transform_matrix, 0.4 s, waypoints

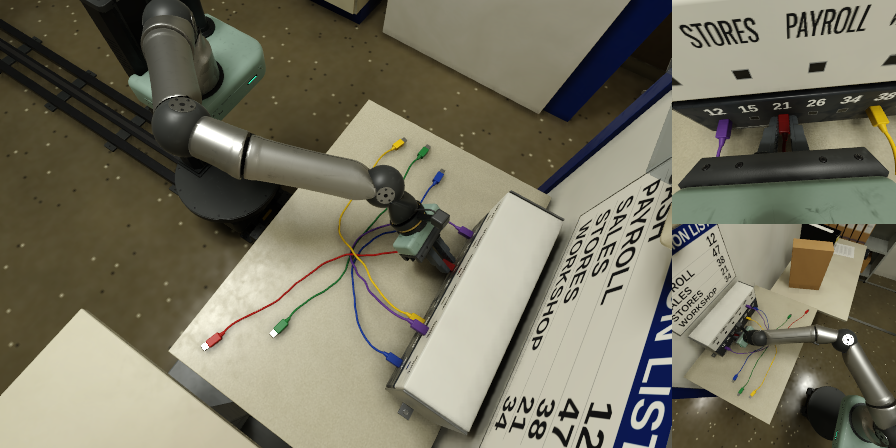R 841 -109 834, 78 -1 -62, -1 -100 1, 15. Base. Camera 757 -434 1569, -19 34 -92, 84 55 3
matrix: 0.620 -0.013 0.785 0.841 -0.002 -1.000 -0.015 -0.109 0.785 0.007 -0.620 0.834; gripper: 0.015
base: 0.000 0.000 0.000

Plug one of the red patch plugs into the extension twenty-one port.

matrix: 0.620 -0.013 0.785 0.840 -0.002 -1.000 -0.015 -0.110 0.785 0.007 -0.620 0.834; gripper: 0.026
